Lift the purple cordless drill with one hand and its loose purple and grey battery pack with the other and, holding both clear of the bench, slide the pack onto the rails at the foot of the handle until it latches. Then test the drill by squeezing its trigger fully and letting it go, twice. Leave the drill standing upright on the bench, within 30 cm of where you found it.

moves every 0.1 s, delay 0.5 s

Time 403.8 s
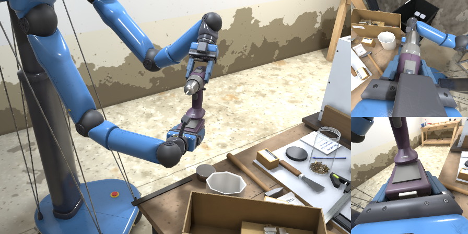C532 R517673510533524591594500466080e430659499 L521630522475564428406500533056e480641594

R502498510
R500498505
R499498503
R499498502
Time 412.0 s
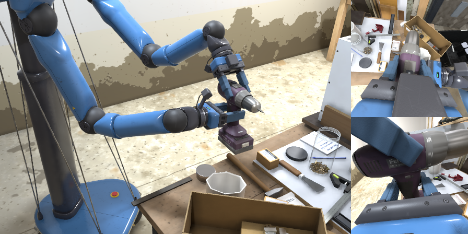C532 R556647500590509543543496410055e431660506 L554631494532567433410500456056e480630578

hold
hold
hold
hold
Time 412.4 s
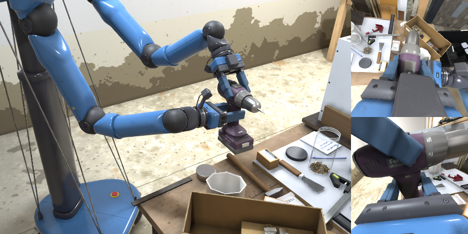C532 R555647500590509543543496410055e431660506 L554631494532567433410499456056e480630578

hold
R499498501500500500529
hold
hold
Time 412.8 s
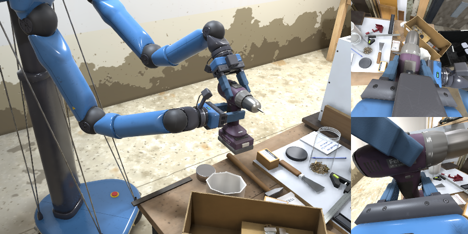C532 R556647500590509543543496410055e431660506 L554631494532567433410499456056e480630578

hold
hold
hold
hold
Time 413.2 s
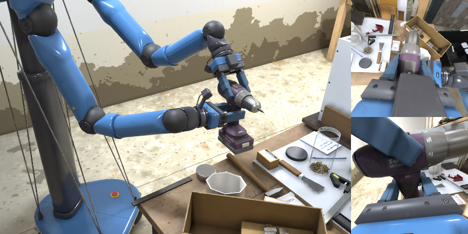C532 R556647500590509543543496410055e431660506 L554631494532567433410500456056e480630578

hold
R495498499500500500510
R486498495
R475496490
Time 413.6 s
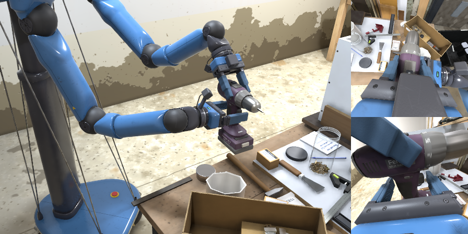C532 R556647500590509543543496410084e431660506 L554631494532567433410500456056e480630578

R463494483
R457493475500502500500 L498495500
R459493468500505499500 L500496495500498500500
R465493464500506499500 L504500488501497500500
R472493464500507500500 L509509479501496500500
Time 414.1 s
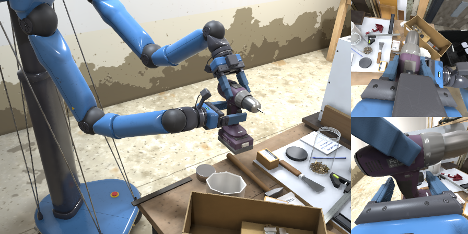C532 R554647499590509543543496410084e429661506 L554631494532567433410499456056e480630578

R479494469500506500500 L511520476501495501500
R486496478500505500500 L508531481502495501500
R491497488 L504539490
R495498496 L500543498
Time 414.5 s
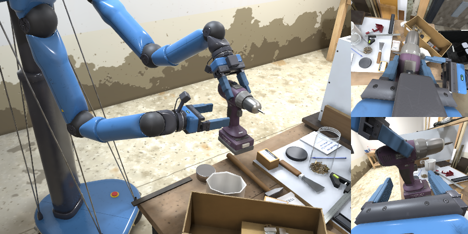C532 R537645489592509539540496408094e419664506 L554631493533568434411500455056e480629577

L498542502
L498539504
L498532503
L497520502
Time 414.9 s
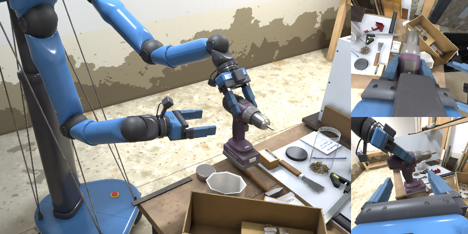C532 R528643475595509531531496405094e414665505 L559641483536569438414500449056e480623572

L498507501
L498500502
L498498502
L498497502
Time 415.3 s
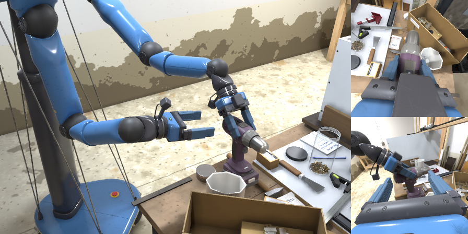C532 R527643474595509530531496405094e414665505 L560662482537569438414500449056e479626573

hold
hold
L499500501500500500524
hold
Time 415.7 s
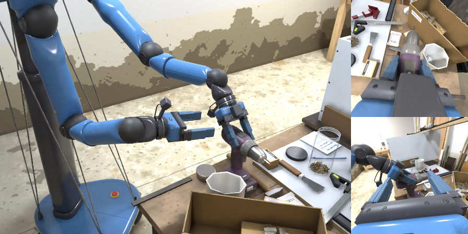C532 R527643474595509530531496405094e414665505 L559669482537570439414500449056e479626573

hold
hold
L498501501501500500500
hold
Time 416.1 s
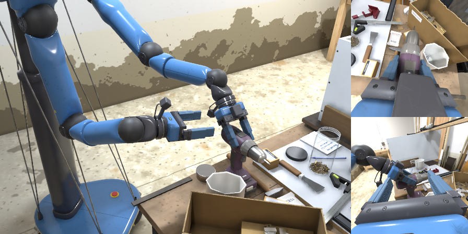C532 R527643474595509530531496405094e414665505 L559669482537570439414500449056e479626573

L499501500500500500514
L498498503
L496493506
L493485513
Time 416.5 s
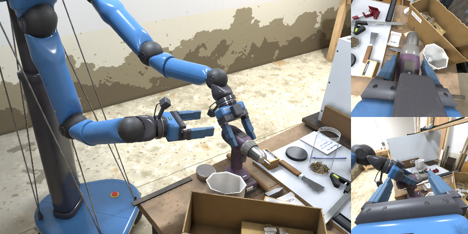C532 R527643474595509530531496405094e414665505 L559668482537570438414500449075e479626573

L488476519
L486469523
L486464523
L488463521
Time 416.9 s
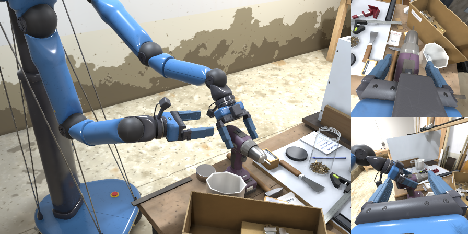C532 R527643474595509530531496405094e414665505 L559669483537570439414500449094e478627573

R500499500 L490465518
L492473514
L494482509
L497491504
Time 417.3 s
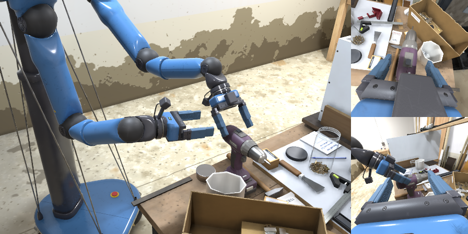C532 R526643474595509530531496405094e414665505 L554659490537570439414500449094e475636578

hold
hold
hold
hold
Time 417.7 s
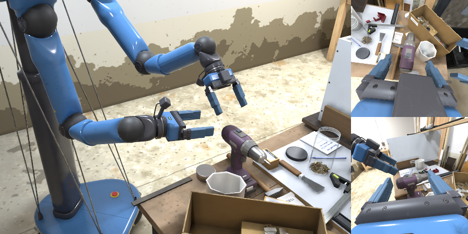C532 R526643474595509530531496405094e414665505 L550645498537570439414500449094e473639581

hold
L501500500
L502500500
hold
L500499500
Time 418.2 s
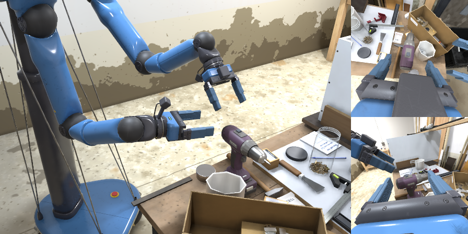C532 R527643474595509530531496405094e414665505 L549642499537570439414500449094e474639581

hold
hold
hold
hold
hold
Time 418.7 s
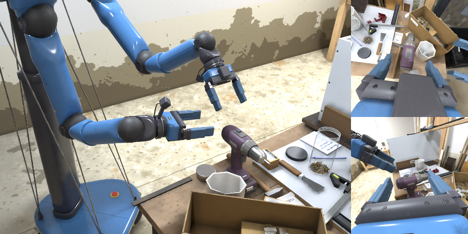C532 R527643474595509530531496405094e414665505 L550643499537570439414500449094e474638581

hold
hold
hold
hold
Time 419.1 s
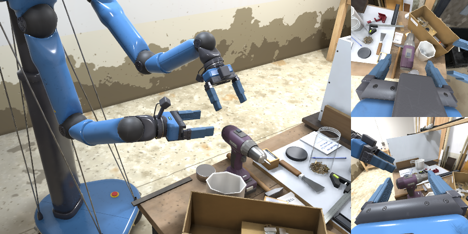C532 R526643474595509530531496405094e414665505 L549642499537570439414500449094e474638581

hold
hold
hold
hold
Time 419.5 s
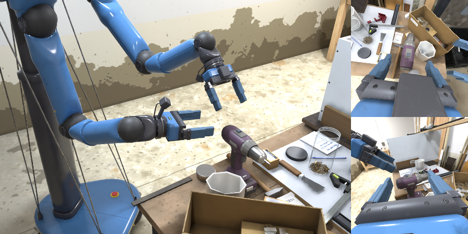C532 R527643474595509530531496405094e414665505 L549642499537570439414500449094e474638581

done
